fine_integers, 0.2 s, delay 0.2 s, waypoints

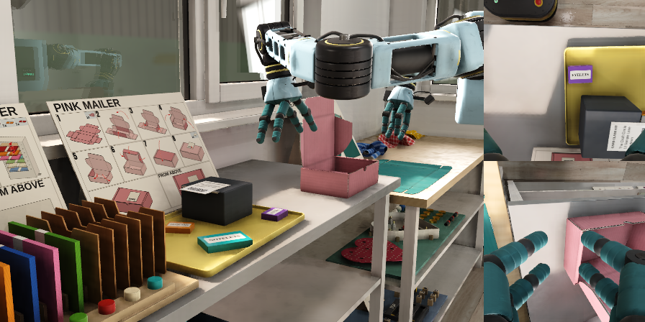R 348 -218 142, 8 38 -92, -5 92 38, 31, tips 19 -23 131, 19 24 132, -19 23 131, -19 -23 131. L 420 281 180, -18 -1 -98, -2 100 -1, 112, tips 18 90 116, 19 -91 116, -19 -92 115, -19 91 115. Base. Camera -120 1267 344, 55 -81 -19, -83 -56 0
34817,-21779,14250,-442,29964,5943,3077,1894,-2333,13095,1857,2364,13152,-1857,2290,13114,-1857,-2329,13054,41991,28069,17964,234,-29601,141,11170,1836,8989,11629,1857,-9055,11582,-1857,-9172,11496,-1857,9125,11548,0,0,0

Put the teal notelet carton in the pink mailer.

34545,-22109,14607,-485,30213,6464,3067,1898,-2412,13091,1857,2354,13147,-1857,2287,13113,-1857,-2323,13049,44051,39299,19880,179,-27118,286,11170,1839,9133,11498,1857,-9159,11487,-1857,-9152,11545,-1857,9152,11524,5,-44,5
